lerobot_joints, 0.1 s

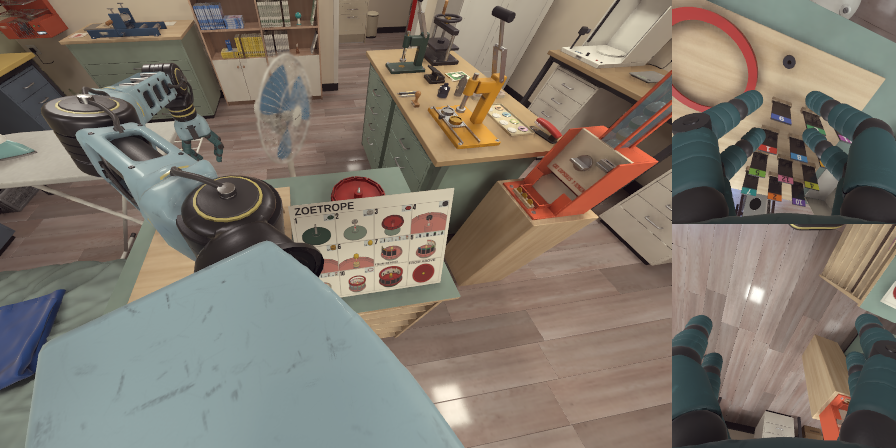R joints 127 55 -105 110 -65 98 144, 415 -213 405, 0 0 -100, 0 100 0, 112, tips 19 -66 131, 19 66 131, -19 66 131, -19 -66 131. L joints 81 121 -96 55 -78 81 -69, 49 777 221, 0 0 -100, 100 -4 0, 33, tips 18 25 131, 19 -25 131, -19 -25 131, -19 25 131. Torso joints 802. Base. Head 59 54. Camera 86 67 673, 31 50 -81, 85 -52 0
{"right_j1.pos": 126.6, "right_j2.pos": 54.8, "right_j3.pos": -104.9, "right_j4.pos": 109.8, "right_j5.pos": -65.4, "right_j6.pos": 97.6, "right_j7.pos": 143.8, "right_grip.pos": 100, "right_thumb_x.pos": 18.6, "right_thumb_y.pos": -65.9, "right_thumb_z.pos": 131.2, "right_index_x.pos": 18.6, "right_index_y.pos": 65.7, "right_index_z.pos": 131.2, "right_middle_x.pos": -18.6, "right_middle_y.pos": 65.7, "right_middle_z.pos": 131.2, "right_ring_x.pos": -18.6, "right_ring_y.pos": -65.7, "right_ring_z.pos": 131.2, "left_j1.pos": 81.3, "left_j2.pos": 120.6, "left_j3.pos": -96.4, "left_j4.pos": 55.2, "left_j5.pos": -78.2, "left_j6.pos": 81.1, "left_j7.pos": -69.0, "left_grip.pos": 30, "left_thumb_x.pos": 18.3, "left_thumb_y.pos": 24.9, "left_thumb_z.pos": 131.4, "left_index_x.pos": 18.6, "left_index_y.pos": -24.8, "left_index_z.pos": 131.3, "left_middle_x.pos": -18.6, "left_middle_y.pos": -24.8, "left_middle_z.pos": 131.2, "left_ring_x.pos": -18.6, "left_ring_y.pos": 25.1, "left_ring_z.pos": 131.1, "t1.pos": 802.1, "forward.pos": 0.0, "left.pos": 0.0, "turn_left.pos": 0.0, "pan.pos": 58.6, "tilt.pos": 54.0}

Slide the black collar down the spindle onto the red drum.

{"right_j1.pos": 126.5, "right_j2.pos": 54.9, "right_j3.pos": -105.0, "right_j4.pos": 109.6, "right_j5.pos": -65.5, "right_j6.pos": 97.6, "right_j7.pos": 143.6, "right_grip.pos": 100, "right_thumb_x.pos": 18.6, "right_thumb_y.pos": -65.8, "right_thumb_z.pos": 131.2, "right_index_x.pos": 18.6, "right_index_y.pos": 65.7, "right_index_z.pos": 131.2, "right_middle_x.pos": -18.6, "right_middle_y.pos": 65.7, "right_middle_z.pos": 131.2, "right_ring_x.pos": -18.6, "right_ring_y.pos": -65.7, "right_ring_z.pos": 131.2, "left_j1.pos": 81.1, "left_j2.pos": 120.9, "left_j3.pos": -96.2, "left_j4.pos": 55.8, "left_j5.pos": -78.3, "left_j6.pos": 81.0, "left_j7.pos": -68.6, "left_grip.pos": 30, "left_thumb_x.pos": 18.3, "left_thumb_y.pos": 24.6, "left_thumb_z.pos": 131.3, "left_index_x.pos": 18.6, "left_index_y.pos": -24.9, "left_index_z.pos": 131.2, "left_middle_x.pos": -18.6, "left_middle_y.pos": -25.5, "left_middle_z.pos": 131.2, "left_ring_x.pos": -18.6, "left_ring_y.pos": 25.4, "left_ring_z.pos": 131.1, "t1.pos": 802.1, "forward.pos": -2.7, "left.pos": 2.4, "turn_left.pos": -0.7, "pan.pos": 58.5, "tilt.pos": 53.9}
